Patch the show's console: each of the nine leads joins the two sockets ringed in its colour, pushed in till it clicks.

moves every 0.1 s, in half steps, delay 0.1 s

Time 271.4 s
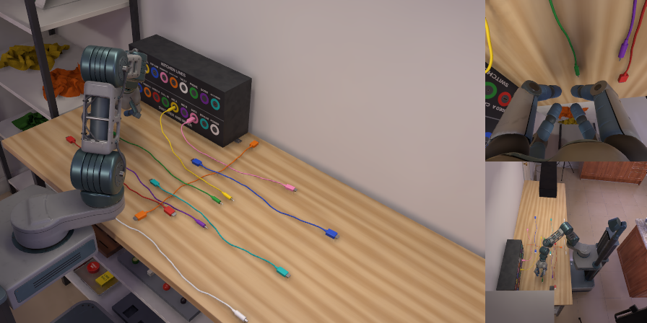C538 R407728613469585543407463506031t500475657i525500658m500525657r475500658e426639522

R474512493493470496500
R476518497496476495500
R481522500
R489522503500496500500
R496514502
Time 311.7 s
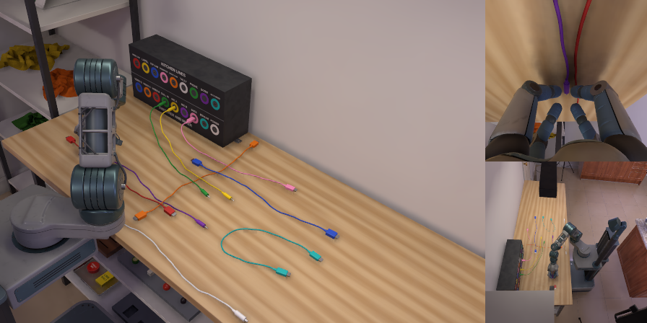C538 R389746588463588531407465488031t500476657i524500657m500525657r476500658e423643514

R500508500
Ri501500501
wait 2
R502502501t500499501i502500501
R503498499
hold
R504500498t500499500i502500501
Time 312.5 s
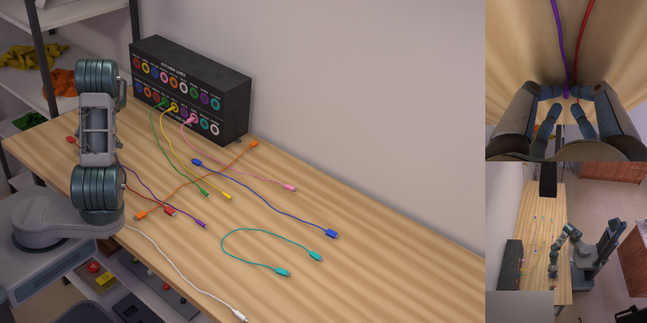C538 R389748588463588531407465488030t500476657i524500657m500525657r476500658e423644515

R501500498500498500500t500506500i496500501m500496501r505500500
Ri495500500
R500500500t500506500i495500500m500496500r505500500
Rt500506500i494500500m500494500r505500500
Rt500506500i494500500m500494500r505500500
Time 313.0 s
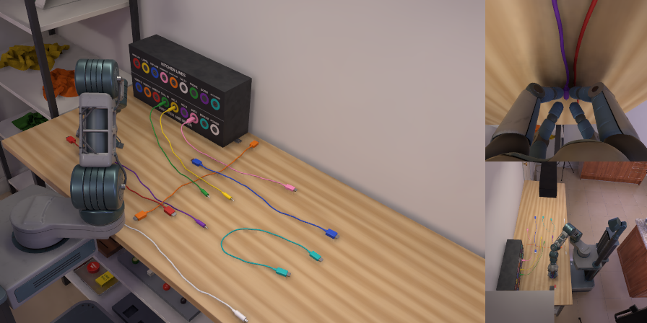C538 R389748588463588531407466487023t500480658i521500658m500522658r479500658e423644515

Rt500506500i494500500m500495500r505500500
Rt500507499i493500499m500494500r505500500
Rt500507499i493500499m500494500r505500500
Rt500507499i492500499m500494500r506500500
Rt500502499i492500499m500494500r506500500
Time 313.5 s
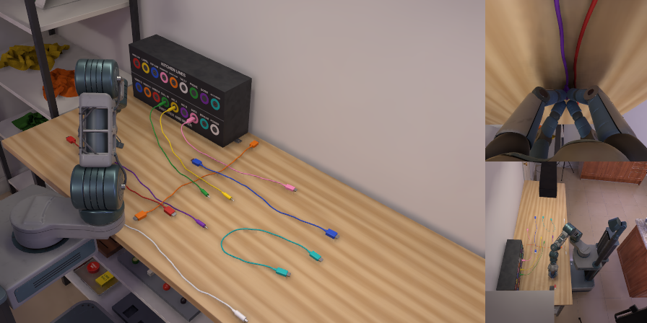C538 R389748588463588531407466487006t500488659i515500659m500513658r487500658e423644515

Ri491500498m500494499r507500499
Rt500511494i486500492m500489494r511500493
Rt500518490i477500485m500480487r520500486
Rt500524486i469500478m500473480r528500480
Ri469500479r527500481
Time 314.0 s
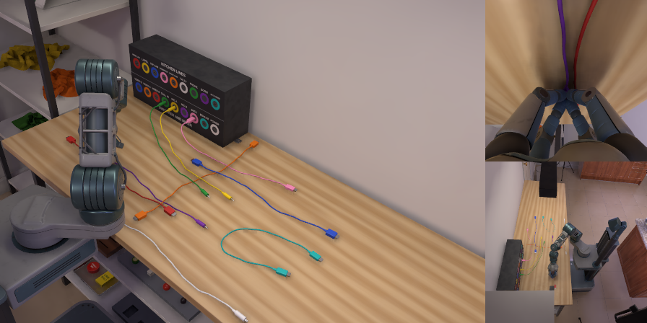C538 R389748588463588531407466487002t500488659i513500659m500509658r490500658e423644515

Rm500475482r526500482
hold
hold
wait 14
R500494500
R500482500
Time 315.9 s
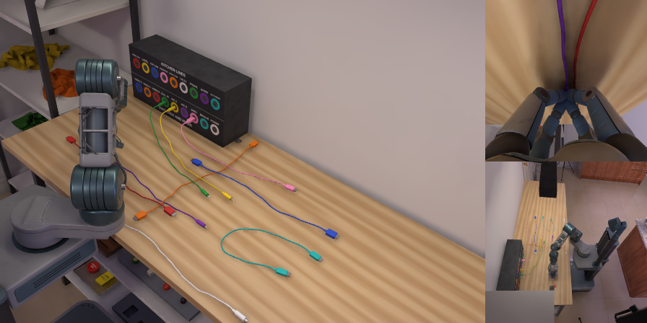C538 R389748588463588531407466487001t500488659i513500659m500508657r491500657e423644515

R500466500t500518490i476500485m500482488r519500488
R501452503503502499500t500513494i483500491m500489494r512500493
R512442507500510500500
R523440512500520500500
R534454516500528500500t500514493i482500490m500487492r514500492
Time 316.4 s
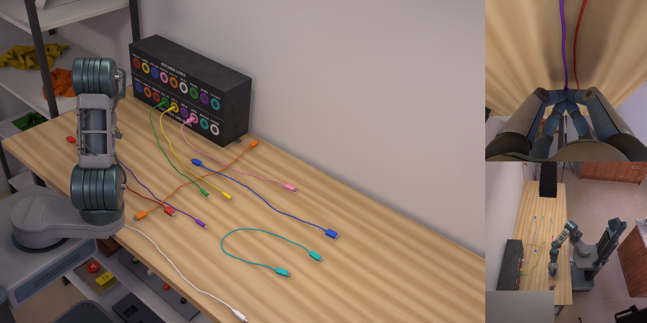C538 R391736589465588533406466492002t500488659i513500660m500509657r490500658e424640510

R540472520500534500500t500513493i483500491m500488493r513500493
R545484523500536500500e502502482
R545490523500536500500
R544490520500538500500
R543492522500538500500
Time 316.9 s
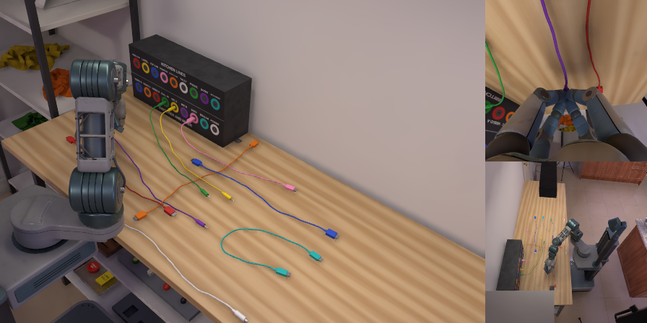C538 R403730594477588542409466521002t500488659i514500660m500509657r490500658e424639504

R543494522500536500500
R546492521501536498500
R545494523501538498500
R543496522500538500500t500514493i482500490m500487493r514500492
R543500522500538500500t500513493i483500490m500488493r513500492
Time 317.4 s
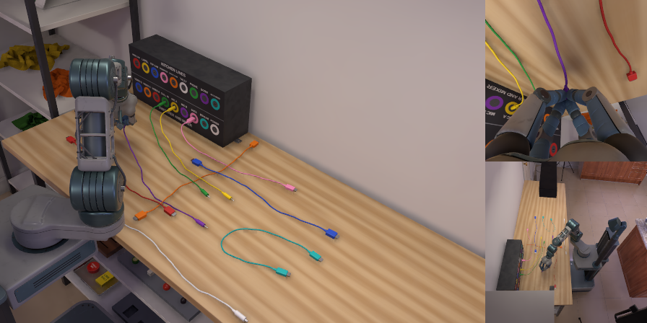C538 R415728600493587548421465551002t500488659i514500660m500509657r490500658e424638504

R544502520501538498500
R543502522501536498500t500514493i482500490m500487493r514500492
R543504522500536500500t500513493i483500491m500488493r513500493
R545506523500536500500
R543508522500538500500
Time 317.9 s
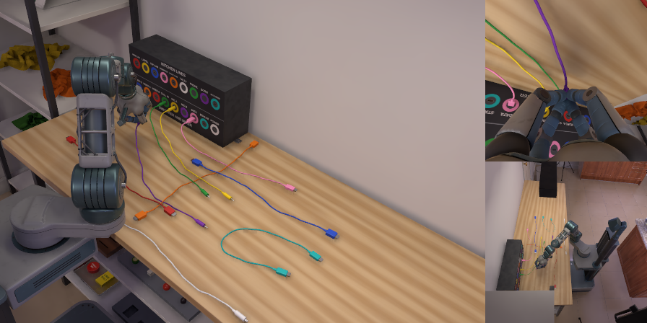C538 R427729605509588547443465575001t500488659i514500659m500509657r490500657e423639509

R543508522501538498500t500514493i481500490m500487492r514500492
R543510522501536498500t500513493i483500491m500489493r513500493
R545510523500536500500
R548510525498538499500
R551510531499536497500
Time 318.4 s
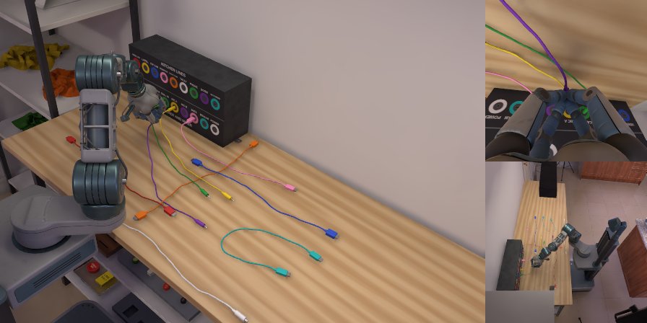C538 R440731611525588541472466590002t500489659i514500659m500509657r490500657e422643519

R553510537501532498500t500514493i481500490m500487493r514500492
R549510539500524500500
R542510539500512500500t500513494i483500491m500488494r513500493
R530508535t500513493
R521506522e509522515
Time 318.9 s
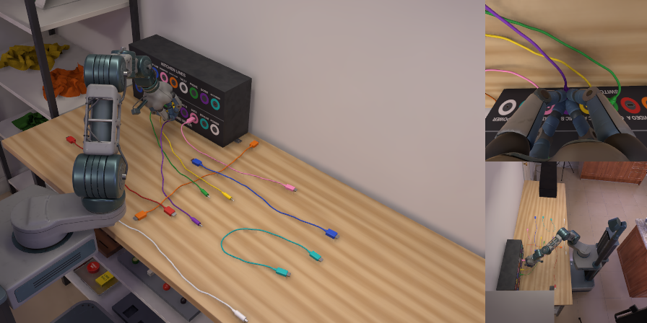C538 R453734621533588535491466594001t500489659i514500659m500509657r490500657e423649532

R510502511e505514503
Re501504503
hold
R500500500
hold
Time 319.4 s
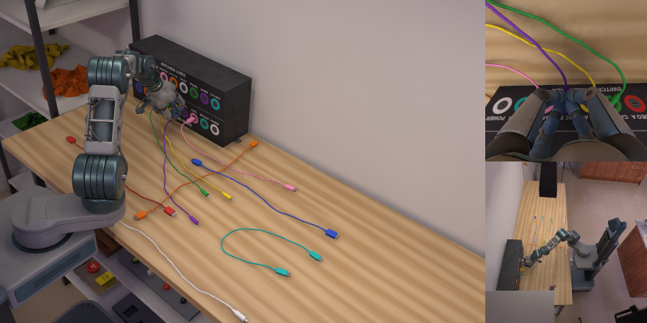C538 R455735623533588535491466594001t500489659i514500659m500509657r490500657e425652535

hold
hold
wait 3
R502498504499506502500
R505498508499510502500
R508498510496512502500
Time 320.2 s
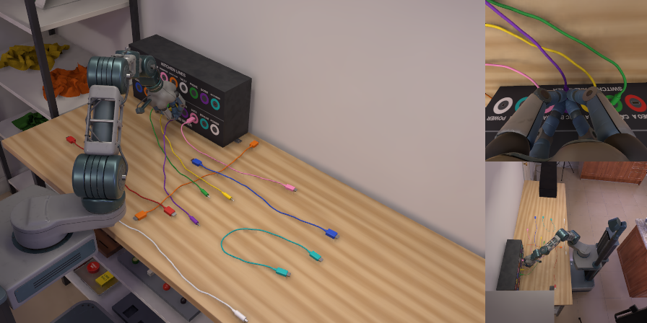C538 R455734623533588534493466594001t500489659i514500659m500509657r490500657e425652535

R510498511496514502500
R508498510504510498500
R505500508511504490500
R506498506513500487500
R505498508511500486500
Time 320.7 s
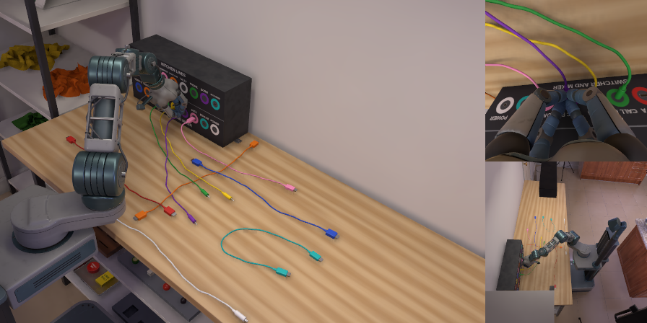C538 R457734625536588532501466594001t500489659i514500659m500509657r490500657e423653538

R505500508510500487500i481500490m500487493r514500492
R504500505508500491500t500515491i478500487m500484490r517500490
Rt500513493i481500489m500487492r514500492
Rt500515492i478500488m500485491r517500491
Rt500517491i475500485m500482489r520500488
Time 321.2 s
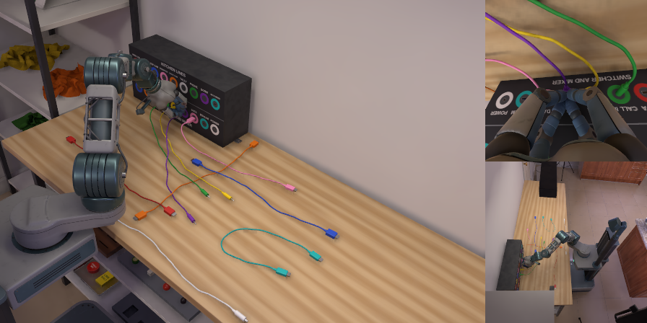C538 R458734626545581539497458591001t500489659i515500660m500509657r490500657e421653538

Rt500518489i472500483m500480487r522500486
Rt500520488i470500481m500477485r524500484
Rt500522487i468500479m500475483r526500482
hold
hold
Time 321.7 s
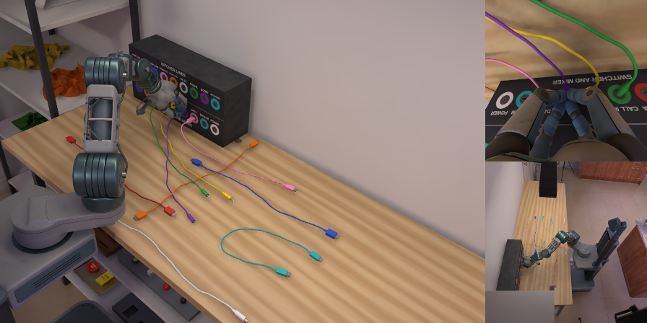C538 R458734626545580539497458591000t500490659i515500660m500508657r490500657e421653538

hold
R502500504503500499500
R501502505504500498500
R503502507505500496500
R503500507503498495500
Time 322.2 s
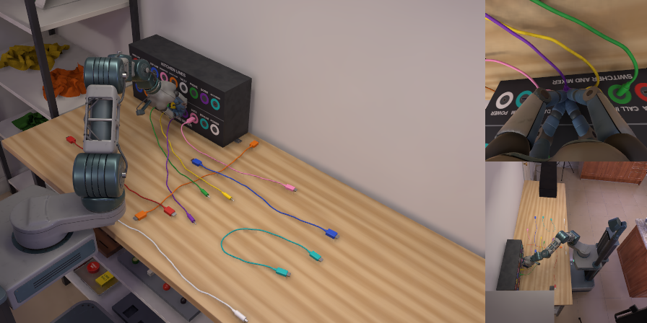C538 R458734627546579540496457590000t500490659i515500660m500508657r490500657e421653538

R504500505
R504500505503500499500
hold
hold
Rt500521487m500476483
Rt500513491i477500485m500485489r517500488
